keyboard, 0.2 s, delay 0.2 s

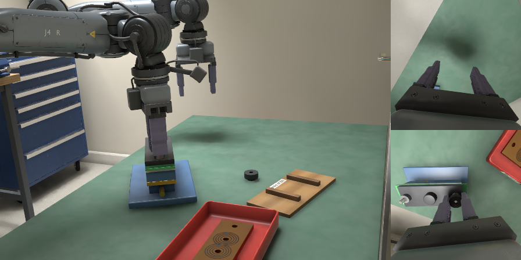R -88 266 788, 0 100 0, 26 0 -96, 27. L -10 235 1138, 0 100 1, 99 0 10, 72. Base. Camera 1237, -2 29 96, 100 6 0

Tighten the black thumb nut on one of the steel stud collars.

R> z15
